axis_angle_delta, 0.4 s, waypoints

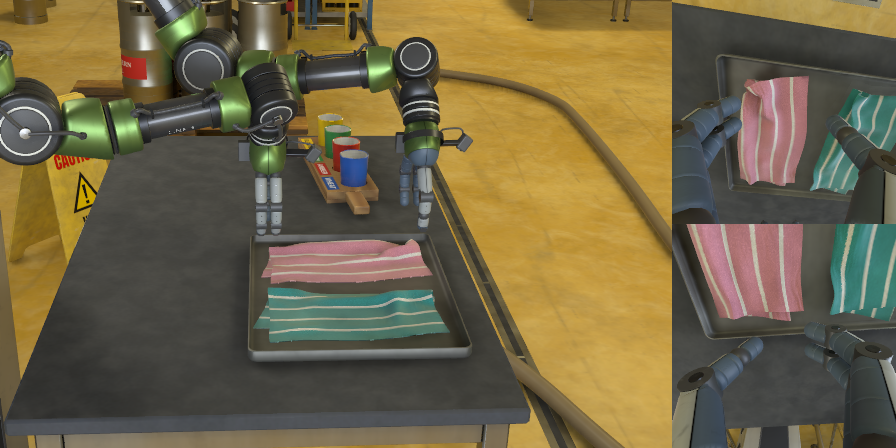R 432 212 105, 1 -1 -100, 53 -85 1, 41, tips 0 -30 146, 12 28 147, -12 28 147. L 631 358 110, -1 1 -100, 54 -84 -1, 84, tips 0 51 146, 12 -50 147, -12 -50 147. Base. Camera 1162 -1045 729, -40 83 -40, 90 44 2

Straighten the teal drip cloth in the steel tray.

right position: 2.0 -4.3 3.1; gripper: 6.2; thumb: 0.0 -1.0 0.0; index: 0.0 1.1 0.0; middle: 0.0 1.1 0.0
left position: -1.0 -0.6 3.6; gripper: 8.4; thumb: 0.0 0.1 0.0; index: 0.0 0.0 0.0; middle: 0.0 0.0 0.0
base: 0.0 0.0 0.0
